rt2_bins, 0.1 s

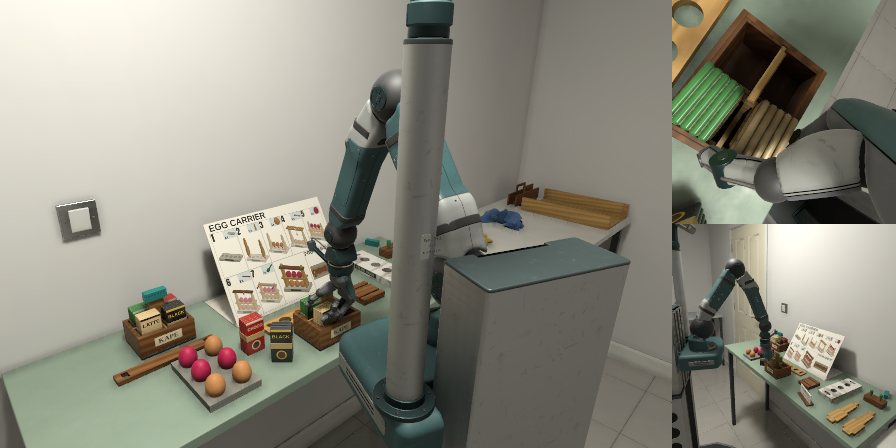R 404 125 87, -12 59 -80, 16 -78 -60, 6, tips 73 21 111, 21 43 118, 5 40 64. Base. Camera -508 452 692, 88 -34 -34, -36 -93 0

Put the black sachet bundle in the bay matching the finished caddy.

0 128 129 126 128 128 129 243 128 128 128 128 128 128 128 128 128 128 128 128
